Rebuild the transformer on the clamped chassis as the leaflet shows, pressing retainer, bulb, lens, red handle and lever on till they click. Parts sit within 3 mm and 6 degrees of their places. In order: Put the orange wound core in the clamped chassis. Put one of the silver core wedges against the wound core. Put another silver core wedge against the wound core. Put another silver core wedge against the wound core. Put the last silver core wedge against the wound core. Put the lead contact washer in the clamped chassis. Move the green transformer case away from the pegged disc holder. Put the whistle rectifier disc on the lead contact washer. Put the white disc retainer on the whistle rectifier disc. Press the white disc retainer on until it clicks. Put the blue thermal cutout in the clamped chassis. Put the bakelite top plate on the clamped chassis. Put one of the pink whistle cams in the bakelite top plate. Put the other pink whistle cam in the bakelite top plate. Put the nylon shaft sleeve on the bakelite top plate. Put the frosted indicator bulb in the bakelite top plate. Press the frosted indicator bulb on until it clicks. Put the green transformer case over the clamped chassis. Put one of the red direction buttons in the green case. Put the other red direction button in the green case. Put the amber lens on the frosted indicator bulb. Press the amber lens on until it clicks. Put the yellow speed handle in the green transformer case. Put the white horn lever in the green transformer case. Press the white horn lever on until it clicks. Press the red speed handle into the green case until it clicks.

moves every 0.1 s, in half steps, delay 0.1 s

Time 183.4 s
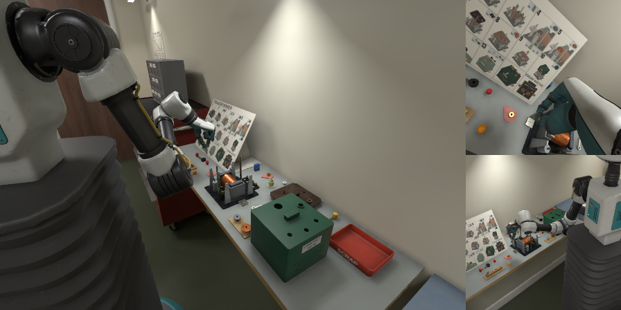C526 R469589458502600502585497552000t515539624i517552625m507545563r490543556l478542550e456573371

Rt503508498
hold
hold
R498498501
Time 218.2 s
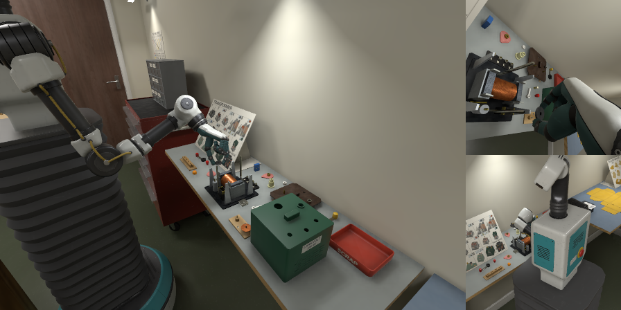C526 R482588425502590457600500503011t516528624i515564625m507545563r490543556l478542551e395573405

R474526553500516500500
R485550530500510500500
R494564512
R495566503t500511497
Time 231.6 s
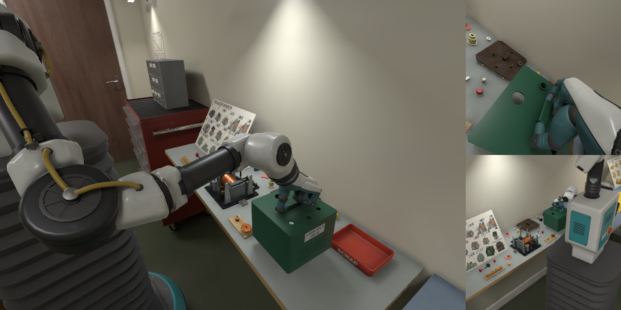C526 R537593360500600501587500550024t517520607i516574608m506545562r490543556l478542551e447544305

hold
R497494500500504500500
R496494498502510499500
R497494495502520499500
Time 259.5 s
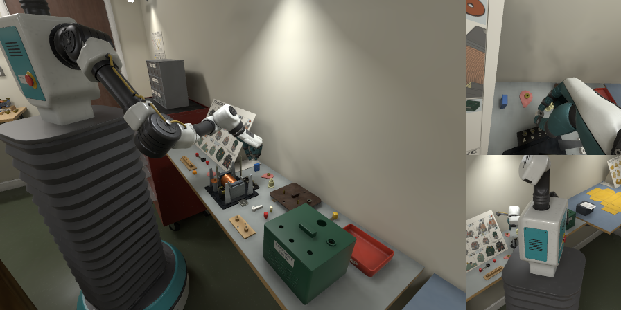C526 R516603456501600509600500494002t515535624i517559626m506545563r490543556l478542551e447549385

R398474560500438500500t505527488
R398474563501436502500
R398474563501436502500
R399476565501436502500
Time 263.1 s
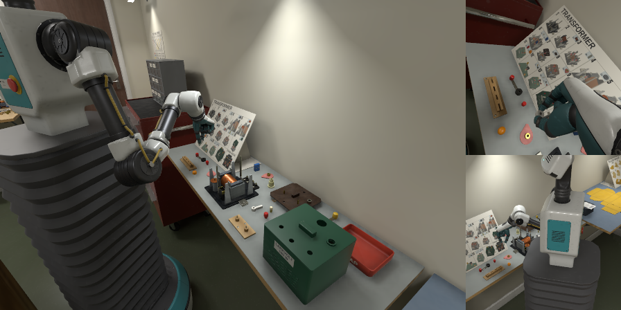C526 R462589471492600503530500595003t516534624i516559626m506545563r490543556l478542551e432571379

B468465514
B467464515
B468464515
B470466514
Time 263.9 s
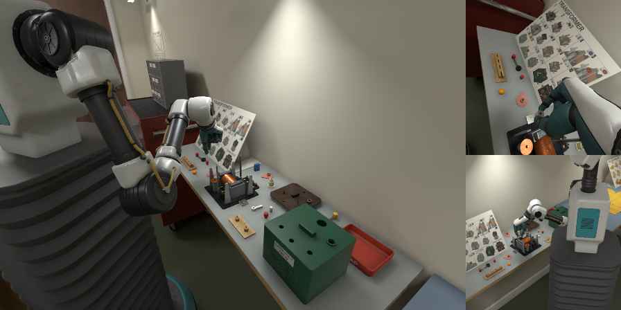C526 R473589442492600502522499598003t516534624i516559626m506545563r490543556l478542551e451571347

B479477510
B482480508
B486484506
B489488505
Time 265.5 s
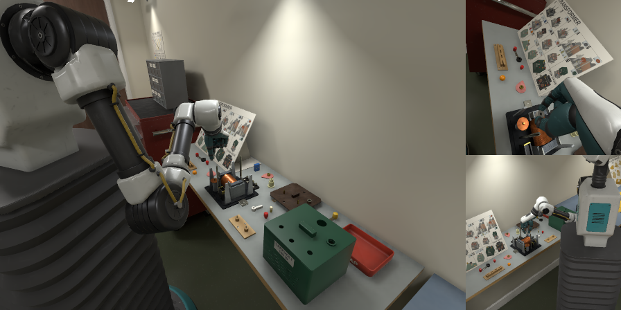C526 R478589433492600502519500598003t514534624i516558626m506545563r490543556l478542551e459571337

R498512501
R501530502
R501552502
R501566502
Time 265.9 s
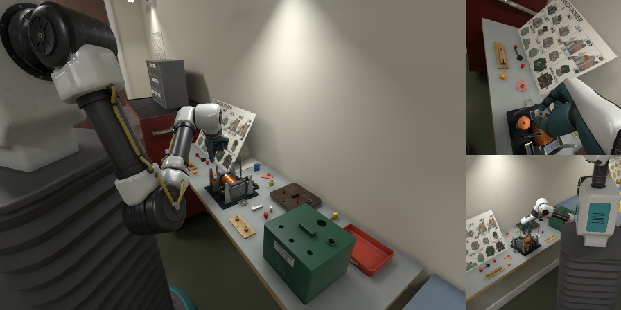C526 R478595433492600502519500598003t514534624i516558626m506545563r490543556l478542551e456572336

R500572500t504513496
R498566501
R498550501
R498532501
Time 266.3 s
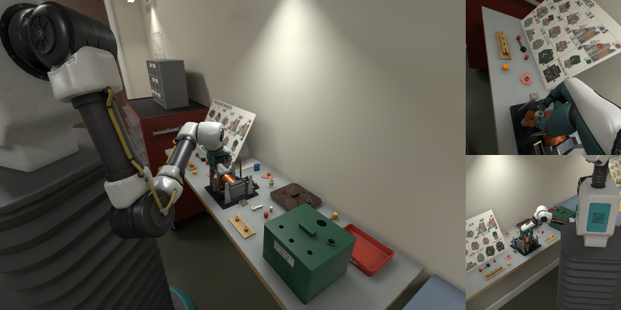C526 R478607433491600502519500598003t516534624i516558625m506545563r490543556l478542551e451573335

R498514501
hold
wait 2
R498500501
R498504501
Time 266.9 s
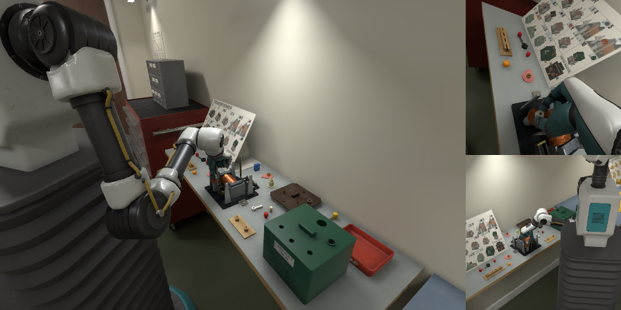C526 R478610433492600502519499598003t516534624i516558625m506545563r490543556l478542551e449573335

R498508501
R498510501
R498510501
R498510501
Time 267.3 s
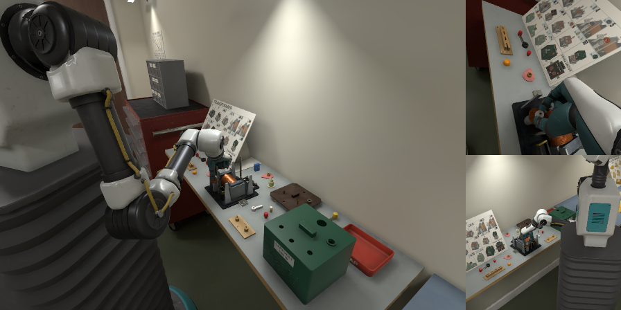C526 R478612433492600502519500598003t516534624i516558625m506545563r490543556l478542551e449573335

R498510501
R498508501
Rt501515495i502486495
R498498501t501518494i502484494
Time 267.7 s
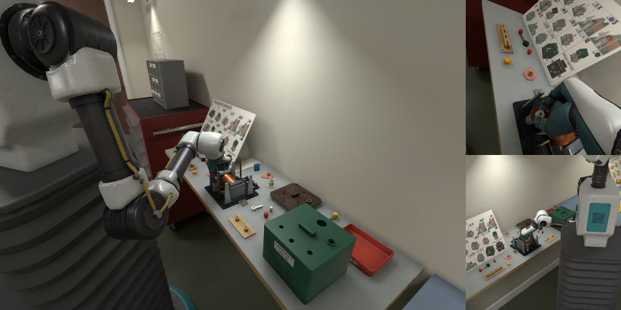C526 R478614433492600502519499598003t516534624i516558625m506545563r490543556l478542551e448574335

Rt502518494
hold
hold
hold
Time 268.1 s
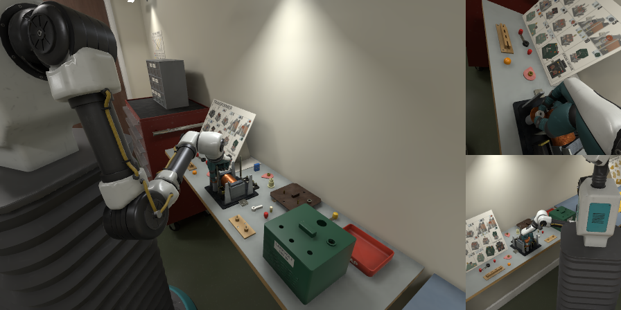C526 R478614433492600502519499598003t515534624i516558625m506545563r490543556l478542551e448574335

hold
R498496501t501509497i501491497
R498494501t500499500i500499500
R498492501t500498500i500502500
Rt500496500i499504500
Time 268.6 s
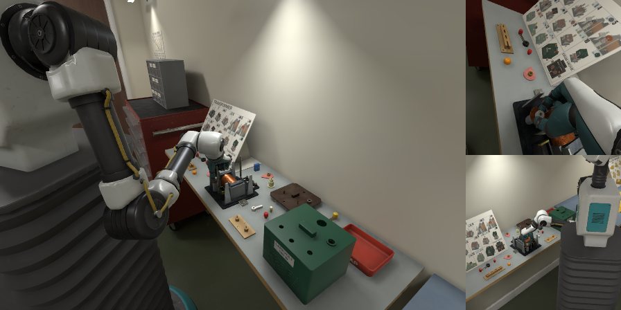C526 R478613433492600502519500598005t515532624i516559626m506545563r490543556l478542551e448574335

R498492501t500495500i499506500m500500502r500499502l500499501
R498488501m500497504r500497503l501497503
R498482501t500499500m500500505r500498506l501498505
R498478501m500500504r500499504
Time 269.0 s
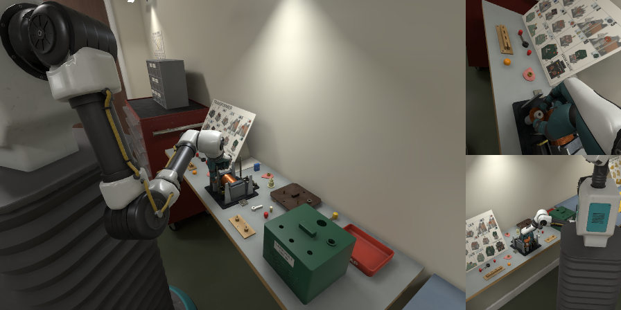C526 R478612432492600502519500598012t515527624i515565626m507543566r490541558l479539553e449573335

R498480501m500502505l500500502
R498486501m500500506r500500502l500500502
R498492501
Rr500500502l500500502
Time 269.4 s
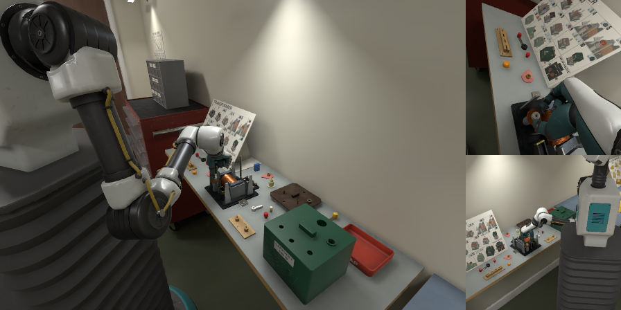C526 R478609432492600502519499598012t515528624i515566626m507544571r490540562l479539556e450573335

Rr500500502l500500502
Rt500505500i501493500r500500503
hold
Rt500505500i501493500
Rt500504500i501493500
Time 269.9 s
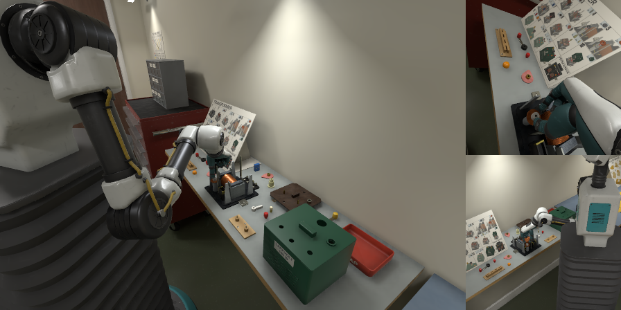C526 R478608432492600502519499598005t515532624i516560626m507544574r490540566l478539559e450573335

Rt500504500i501493500
Rt500505500i501493499
Rt500505500
R498498501499500496500t500505500
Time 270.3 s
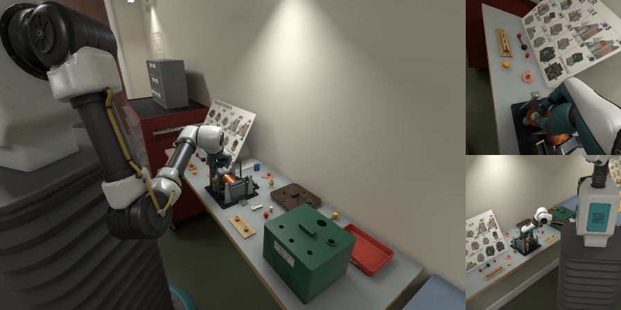C526 R478609432492600502519499598000t515537624i517553626m507544574r490540566l478539559e450573335

R498498501499500491500t500505500
R497500502497500490500t500505498i501495498r500500499
R497504502496500488500t500505498i501494498m500500498r500500497l501500498
R498506501m500500497
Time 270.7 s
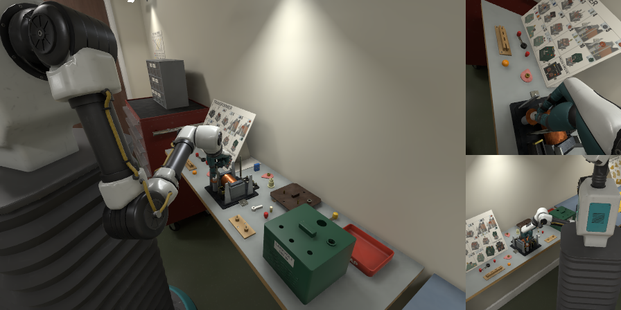C526 R478609432496600501519499598000t515540625i517552626m507544574r490540566l478539559e447574336

R498506501m500500497r500500497l501500497
Rm500500497l500501498
Rr500501498
Rl500501499
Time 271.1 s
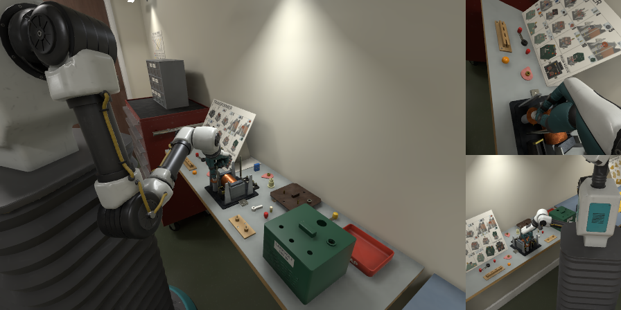C526 R478610432500600500519500598000t515540624i517551625m507544570r490540562l479539556e444575337

R498498501t500504498m500500499r500501499
Ri500496498
R498502501
R498512501i501496499
R498518501499500498500t500504499i501496499
R497518500
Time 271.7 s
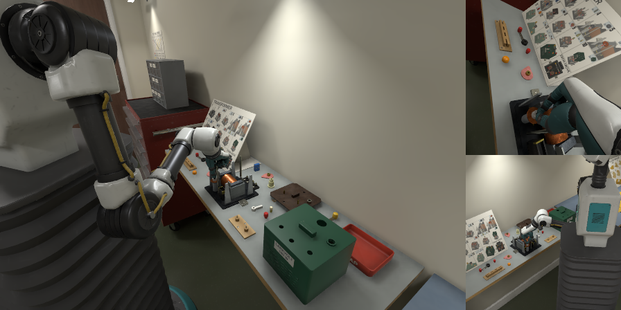C526 R479611432500600500519500598000t515540624i517551625m507544568r490541561l479540555e444575337

R497518500t501509497i501492497
R497520500t501513496i501491496m500500499r500500498l500500499
Rm500500498l500500498
R498520497m500500497r499501498
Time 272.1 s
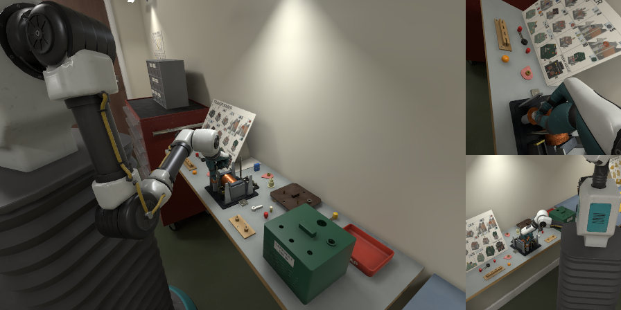C526 R479612433501600501519499598000t514538624i517547624m507544568r490541561l479540555e443575337

R498522497t502513497i501494498
Rm500500499
Rt502511497i501496499m500500501
Rt501506499i500501501m500500503r500499502l501500502
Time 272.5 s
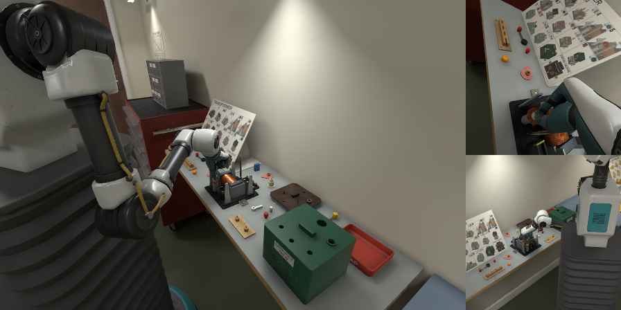C526 R479612433501600501519499598000t514538625i517548624m507544565r490542559l478540553e443575337

Rt501505499m500500505r500499504l501499503
Rt501507498i500499499m500500505r500499504l500499504
Rt502519493i502488495m499500500r501500500l500501500
Rm500500497r500500497l501501498
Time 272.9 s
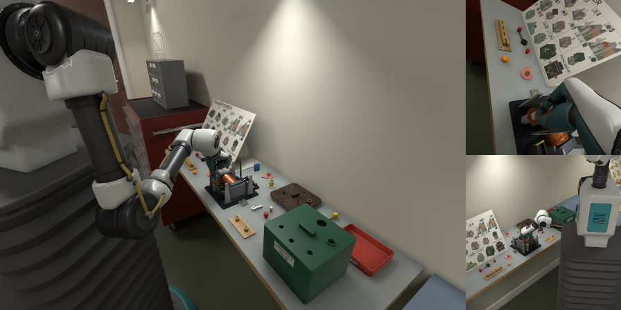C526 R479612433501600501519498598000t514538625i517548624m507544571r490541563l478539557e443575337

hold
R495522496i501488495m500500497r500500497l500501498
R495514496m500500497r500501497l500500498
R497500495t502510497i500496498m500500497l500500498
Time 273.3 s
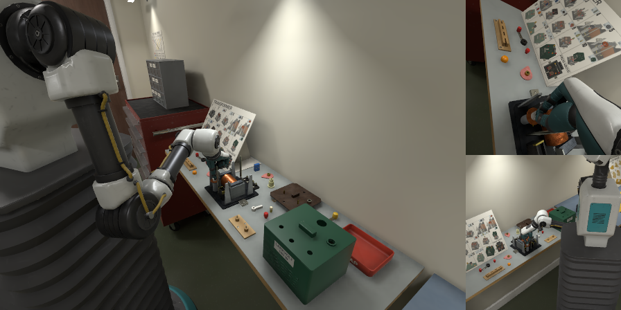C526 R479612433501600501519499598000t513539625i517547624m506544566r490541559l479541554e443575337

R498480497t502503500i500502501m500500502r500500502l500499501
R499456498t503512496i502493497m500500504r500499504l500499503
R498436501t503517494i503485494m500500501r500500501l500500501
R500430503m500501498r500501498l501501498
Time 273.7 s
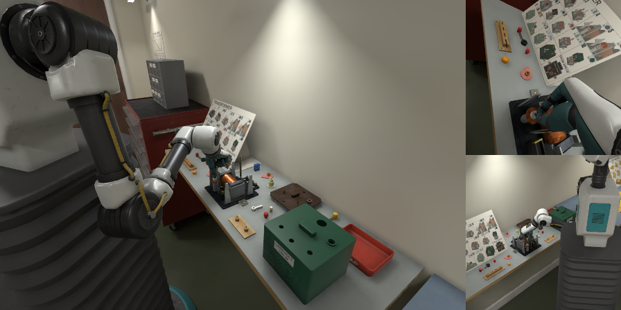C526 R479608432500600500519500598000t514540625i517551625m506544567r490541560l478540554e444575337

R503432505500498500500m500500497
R517444510499494498500t503514495i502487495r500500499l500500499
R538468519499488498500t503505497i501496498m500499502r500499502l501500502
R553488526499482496500t503493499i499509500m500499507r500498504l501499505
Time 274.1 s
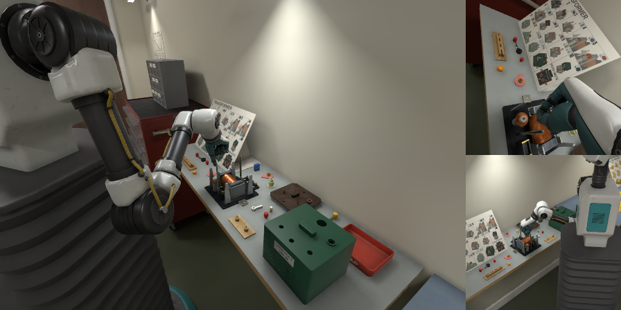C526 R481594433501600500516500599000t513541624i517550625m506544565r490542558l479541553e456572339

R552500525499484496500t502487500i498516500m500500509r500499507l500499504
R534502517499488498500l500500503
R514502510m500500502r500500502l500500502
R502498503m500500501r500500501l500500502
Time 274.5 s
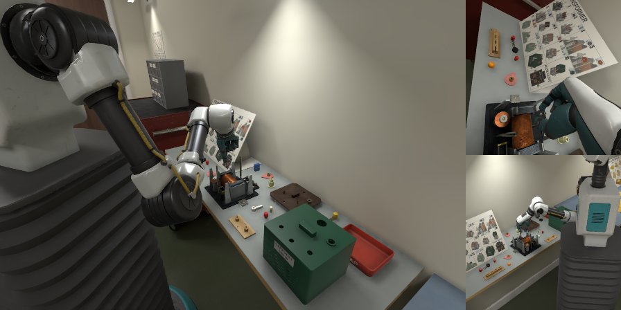C526 R491595437503600499506501600010t515529624i515564625m507544574r490540565l479540558e467568341

R497496502502500499500
R498496501l500499501
hold
hold
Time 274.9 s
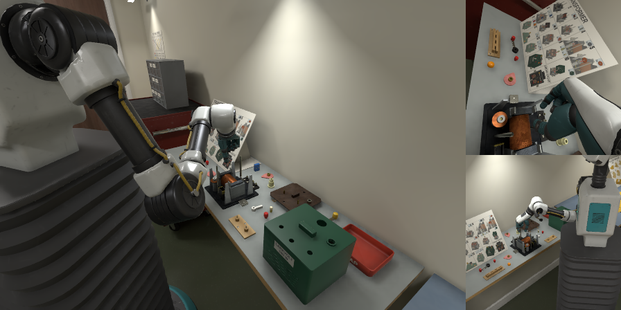C526 R491594437503600500506500600012t515528624i515566625m507544575r490540566l479539559e467568341

hold
B502502500
B509510501
B519520501
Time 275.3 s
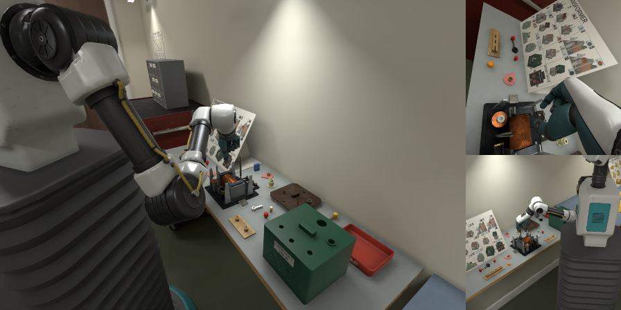C526 R491594438503600500506500600012t515528624i515566625m507544575r490540566l479539560e467568341

B525526501
B522523501
R496500508 B512513501
hold
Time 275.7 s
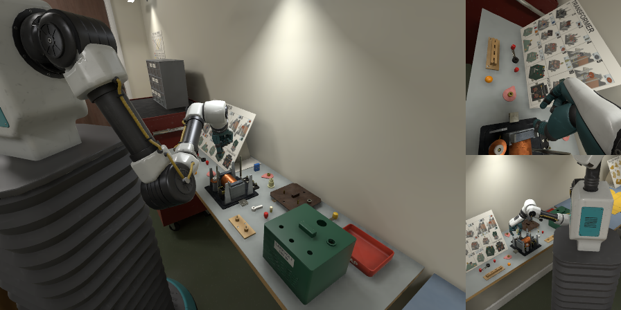C526 R482595453503600499506501600012t515528624i515566625m507544575r490540566l479539560e460569354

hold
hold
hold
hold
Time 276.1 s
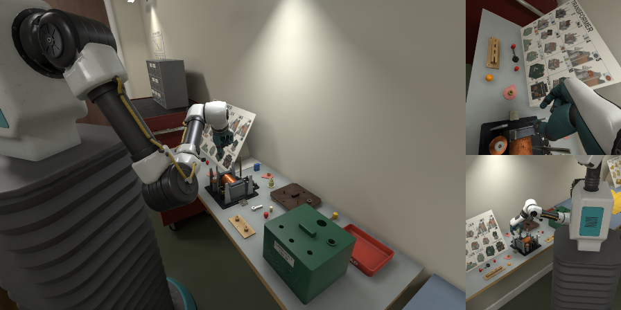C526 R485595448503600500506500600012t515528624i515566625m507544575r490540566l479539560e461568352

hold
hold
hold
hold
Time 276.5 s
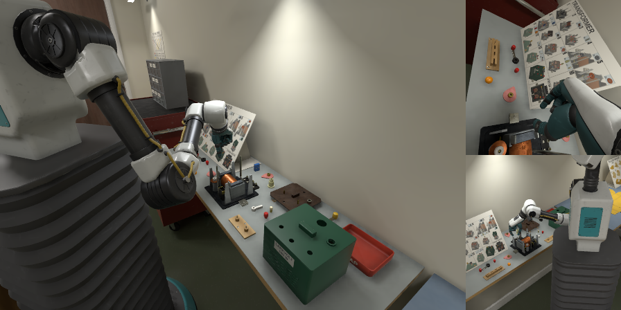C526 R484595451503600500505500600012t515528624i515566625m507544575r490540566l479539560e461568353

hold
R512500504500496500500
R530506511500492497500
R560514519499486496500
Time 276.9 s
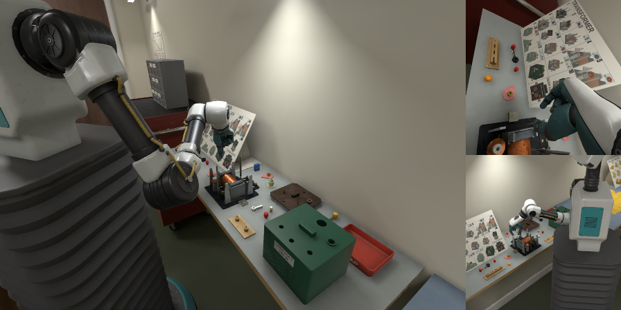C526 R487595450504600500503500600012t515528624i515566625m507544575r490540566l479539560e464567353

R583522524501480494500
R600526527501476494500
R604528529501474494500
R599532535503472493500
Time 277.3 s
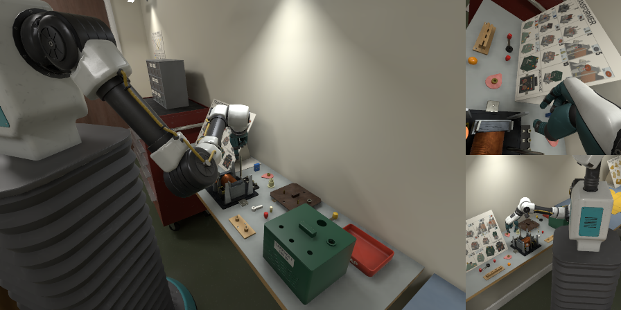C526 R503600455507600500489500599012t515528624i515566625m507544575r490540566l479539560e473562357

R589538542501472492500
R572546547501472492500
R556550548503472493500
R539544541503476493500
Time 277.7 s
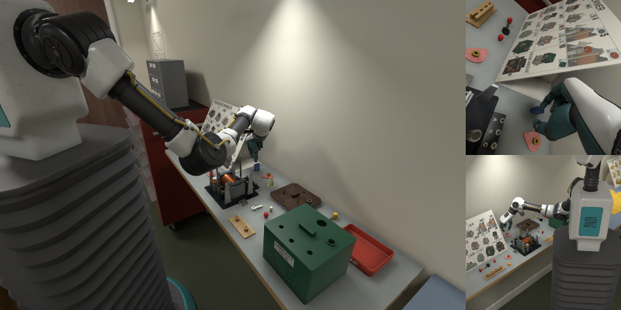C526 R521609464510599503470500595012t515528624i515566625m507544575r490540566l479539560e478558374

R528532532503482493500
R513516515
hold
hold
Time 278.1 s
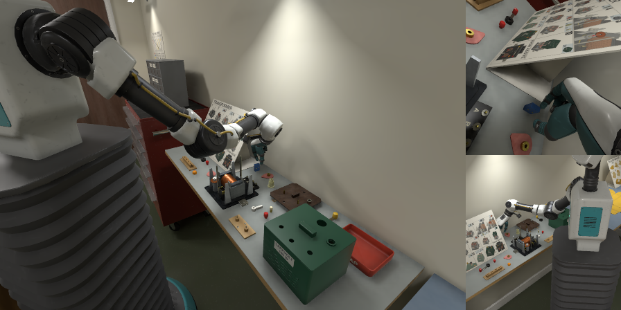C526 R527616469513599505460500592012t515528624i515566625m507544575r490540566l479539560e478555389

hold
R497496500500500500500
R497498502500498500500
R493498507500496500500
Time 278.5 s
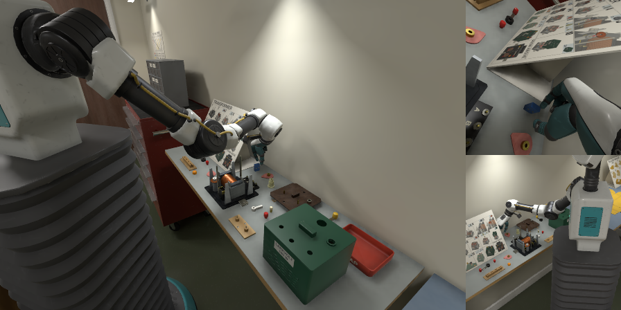C526 R526616469513599506460500592012t515528624i515566625m507544575r490540566l479539560e478555389

R489504513500494500500
R488510518500492500500
R488516518500492500500
R491520511
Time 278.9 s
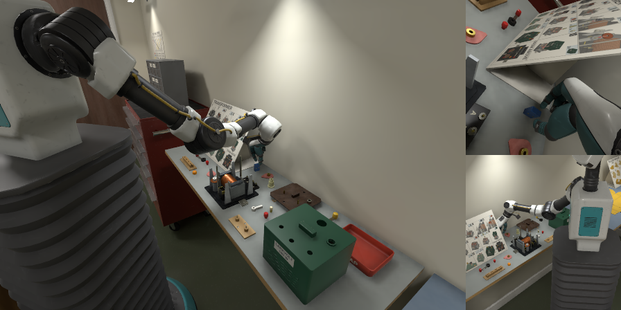C526 R525618473512599506456500590012t515528624i515566625m507544575r490540566l479539560e477553395

R493522505t500505500i500496500
R499516498
R498508497t500505500i500496500
R496502498t500504500i500496500
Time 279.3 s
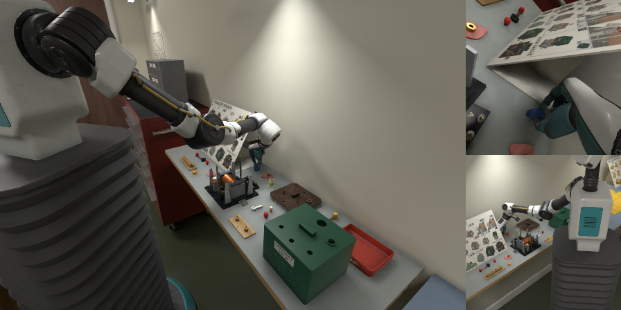C526 R525622473512599506455500589006t515532624i515563625m507544575r490540566l479539560e476552398

R496498498500498500500t500504500i500496500
R497496500t500504500i500496500
Rt501500500i500498500
Rt501508497i502491497m500500499r500500499l500500499
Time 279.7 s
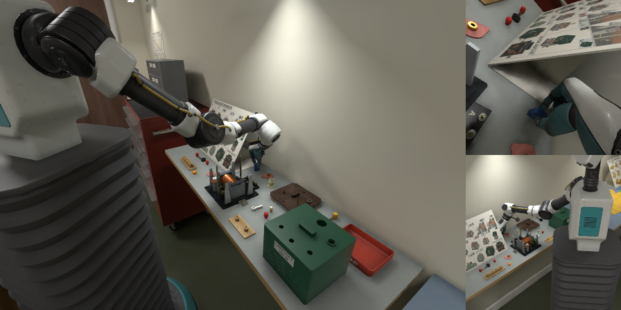C526 R524623473512599506454500589002t515535625i516560626m507544575r490540566l479539560e476552399

Rt502517493i503483493m500500497r500500497l501500498
Rt503525489i505476489l501500497
R496492498m500500497r500500497
R496486498m500500497r500500497l501500497
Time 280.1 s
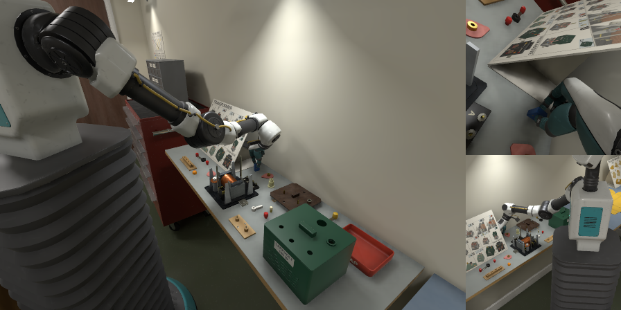C526 R524623473512599506454500589000t515537624i516557625m507544572r490540563l479539557e476551399

R496480498m500500497r500500497
R499476498m500500497r500500497l500500498
R498480497m500500497r500500497l500500498
R498486497
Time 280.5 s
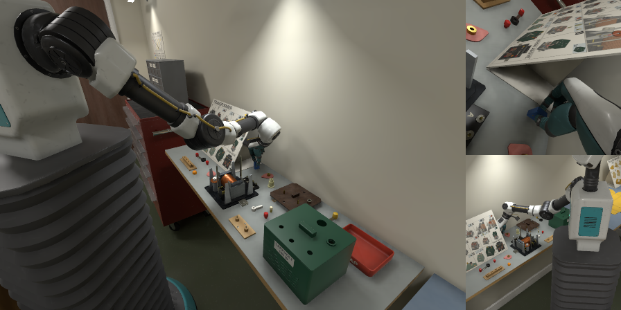C526 R524619473512599506454500589000t515537624i516557625m507544568r491540559l479539554e476552397

Rm500500497r499501498l500501498
hold
Rm500500497l500501499
Rr500501499l500501499
R497496500
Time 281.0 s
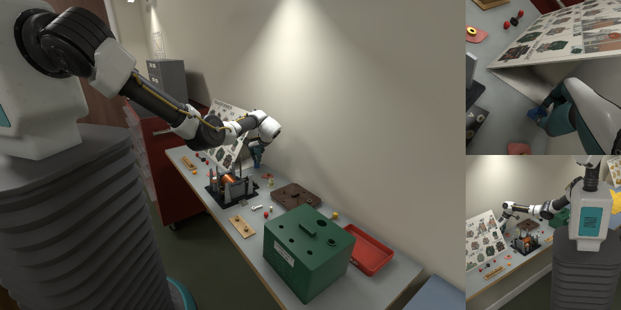C526 R524619473512599506454500589000t515537624i516557625m507544564r490541557l478541551e476553396

R499494498m500501499r500502499l500501499
R501488492
R506478481500502500500
R511466467500508500500
R515456455500518500500
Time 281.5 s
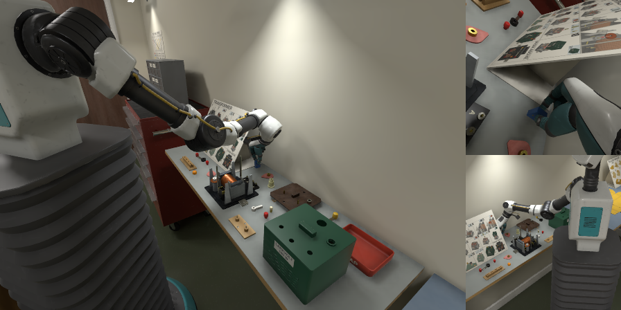C526 R525617472512599506455500589000t515537624i516557625m507545563r490543556l478541551e477553394

R514444441500532500500
R512436430503546500500
R510430424503556500500
R507430424503560500500
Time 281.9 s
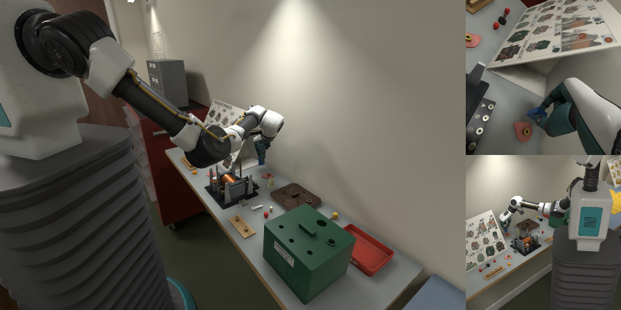C526 R529606459514599504479499598000t515537624i516557625m507545563r490543556l478541551e483555367

R497438426502560499500
R483446431502558499500
R459462439501556502500
R435476443501554502500
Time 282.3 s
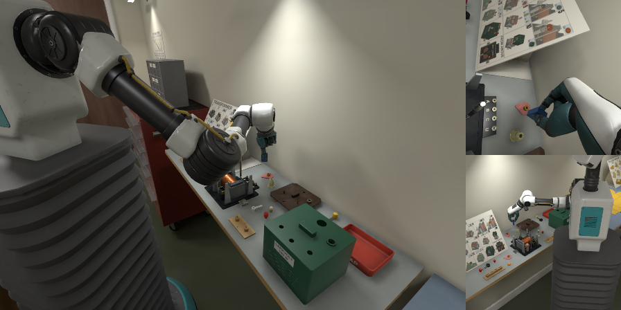C526 R528594444515599499519498598000t515537624i516557625m507545563r490543556l478541551e488544344

R415488445500552500500
R399490444502556499500
R396492444502556499500
R404494448500552500500
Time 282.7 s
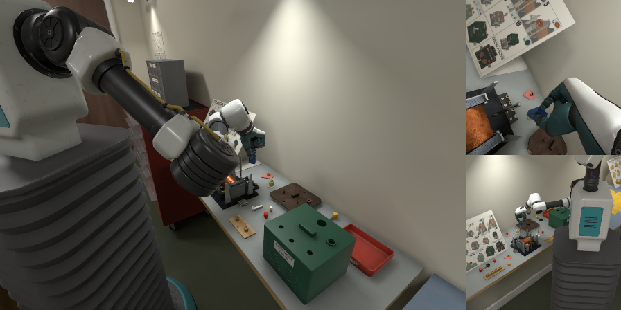C526 R513592434514599496549497587000t515537624i516557625m507545563r490543556l478541551e483546335

R413496454497548500500
R421506458497544500500
R426518462497540500500
R436538469497532500500
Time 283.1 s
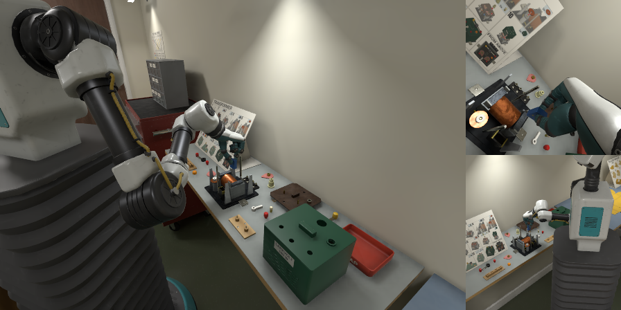C526 R494591422512599492578495563000t515537624i516557625m507545563r490543556l478541551e445570338

R457564481497522500500t502523491
R477578492498512501500
R492568499
R498542501500500500500
